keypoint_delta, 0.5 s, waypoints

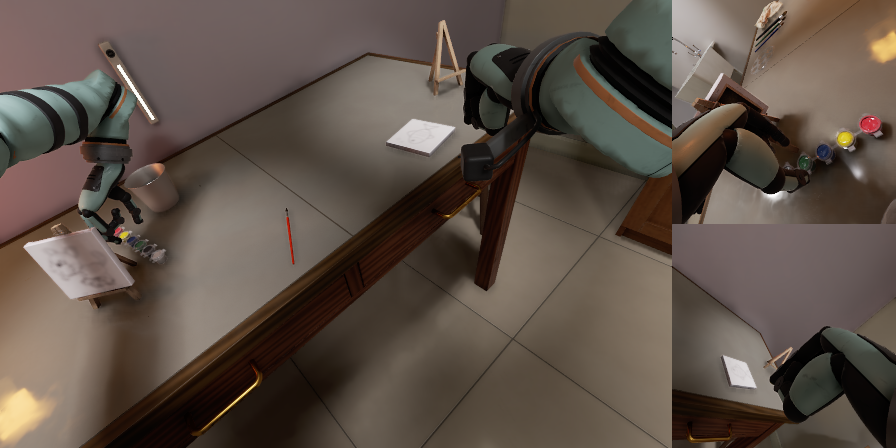R 114 194 335, -5 85 52, -9 -53 84, 0, tips 18 37 67, 14 40 105, 5 37 62. L -431 310 381, 0 100 0, 36 0 93, 21, tips 13 -16 104, 13 -63 105, 5 -37 62. Camera 363, -14 69 71, 98 20 0

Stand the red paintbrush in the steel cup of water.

R500500500t500500500i500500500m500499500 L614478489461499497506500502t500500500i500500500m500500500
